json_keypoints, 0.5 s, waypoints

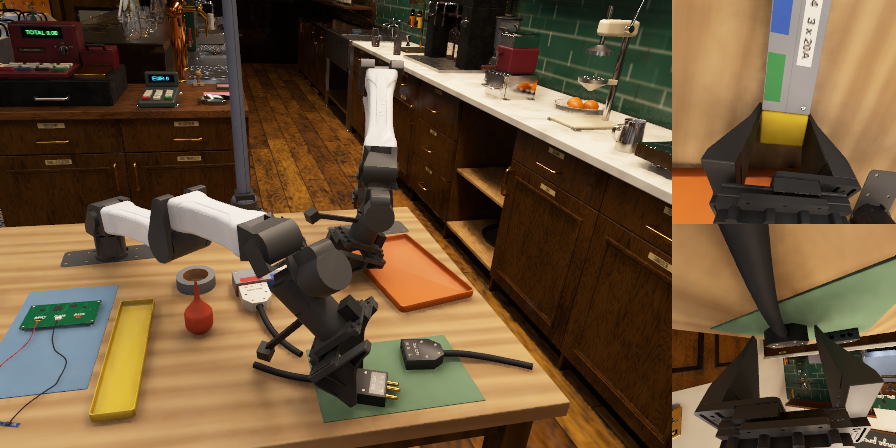R 585 82 18, 34 62 -71, -90 44 -4, 75. L 252 133 15, 0 -37 -93, -100 0 1, 56. Camera 1143 -135 565, -86 28 -43, 29 96 4
{"right": {"points": [544.7, 7.1, 102.4, 627.8, 60.6, 19.4, 542.7, 102.8, 15.8]}, "left": {"points": [252.2, 177.9, 126.7, 213.8, 133.2, 15.5, 289.5, 133.5, 15.0]}}

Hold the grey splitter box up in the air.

{"right": {"points": [547.1, 8.8, 100.8, 630.9, 62.7, 18.8, 545.9, 104.9, 14.7]}, "left": {"points": [250.3, 178.9, 126.4, 215.5, 131.0, 15.3, 291.5, 134.1, 16.2]}}
